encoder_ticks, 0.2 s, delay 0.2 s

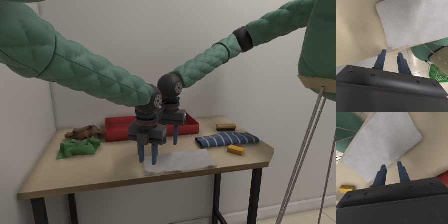R joints 72 11 -109 102 66 -74 -26, 566 160 67, 2 -2 -100, 83 56 1, 31. L joints 67 64 -109 125 52 -61 16, 513 300 57, 8 -5 -100, -83 -55 -4, 32. Torso joints 865. Base. Camera -55 697 417, 73 -62 -28, -65 -76 0
2871,2175,810,3211,2795,1201,1751,31,2810,2779,804,3474,2635,1354,2230,32,865,0,0,2048

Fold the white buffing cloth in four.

2871,2115,809,3111,2847,1228,1525,31,2796,2760,824,3450,2671,1331,2390,32,865,0,0,2048
